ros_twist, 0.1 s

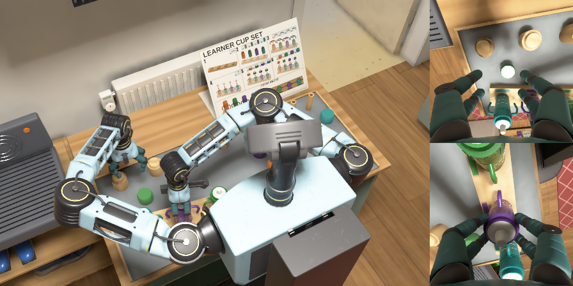R 321 160 129, 1 1 -100, -94 34 0, 40, tips 19 -27 130, 19 28 130, -19 26 130, -19 -27 130. L 500 261 175, 0 0 -100, -17 -99 0, 60, tips 19 38 131, 19 -39 131, -19 -38 131, -19 38 131. Base. Camera -359 343 1403, 54 -25 -81, -45 -89 -3

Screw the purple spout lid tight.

right_twist: {linear: {x: 0.000, y: 0.000, z: 0.000}, angular: {x: 0.01, y: 0.06, z: -1.94}}
right_gripper: {position: 0.025}
right_thumb: {thumb_x: 0.000, thumb_y: 0.000, thumb_z: 0.000}
right_index: {index_x: 0.000, index_y: 0.000, index_z: 0.000}
right_middle: {middle_x: 0.000, middle_y: 0.000, middle_z: 0.000}
right_ring: {ring_x: 0.000, ring_y: 0.000, ring_z: 0.000}
left_twist: {linear: {x: 0.000, y: 0.000, z: 0.000}, angular: {x: 0.00, y: 0.00, z: 0.00}}
left_gripper: {position: 0.060}
left_thumb: {thumb_x: 0.000, thumb_y: 0.000, thumb_z: 0.000}
left_index: {index_x: 0.000, index_y: 0.000, index_z: 0.000}
left_middle: {middle_x: 0.000, middle_y: 0.000, middle_z: 0.000}
left_ring: {ring_x: 0.000, ring_y: 0.000, ring_z: 0.000}
cmd_vel: {linear: {x: 0.000, y: 0.000}, angular: {z: 0.00}}
